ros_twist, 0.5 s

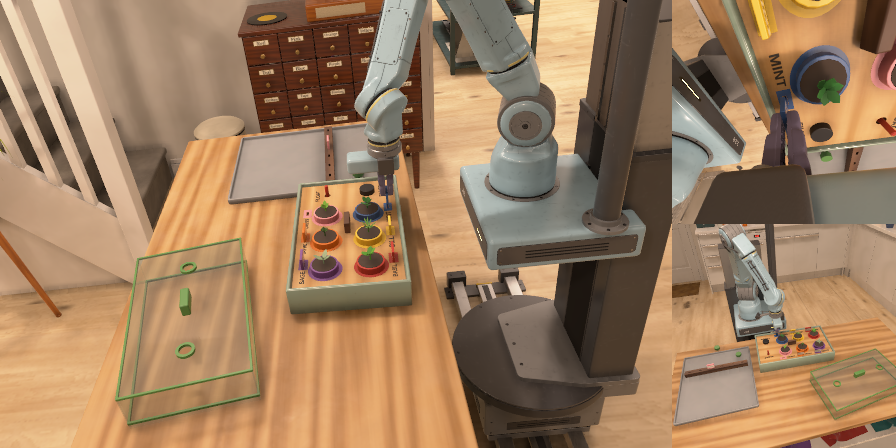R 378 114 97, 0 0 -100, 100 -3 0, 4. Base. Camera 433 1175 760, 5 -82 -57, -99 2 -11

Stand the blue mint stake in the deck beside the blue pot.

twist: {linear: {x: 0.000, y: 0.000, z: -0.025}, angular: {x: 0.00, y: 0.00, z: 0.00}}
gripper: {position: 0.000}
cmd_vel: {linear: {x: 0.000, y: 0.000}, angular: {z: 0.000}}
